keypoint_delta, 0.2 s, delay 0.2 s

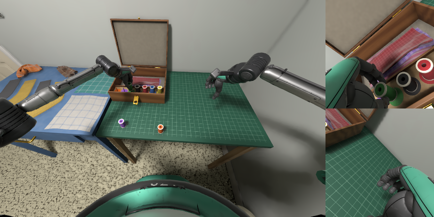R 239 372 395, 0 100 1, -14 -1 99, 60, tips 15 9 124, 21 84 125, 4 85 126, -13 85 122, -28 87 110. L -207 437 526, 0 100 3, -9 3 -100, 21, tips 14 -29 124, 23 -66 125, 6 -64 125, -10 -43 56, -22 -42 51. Base. Head 0 48. Camera 546, 0 79 61, 100 0 0

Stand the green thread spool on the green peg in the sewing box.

R500500500500500505501500496i500500500m500500500r500500500 L500508500502500514499501485t502481495i499510497m500508497r500500500l501500500
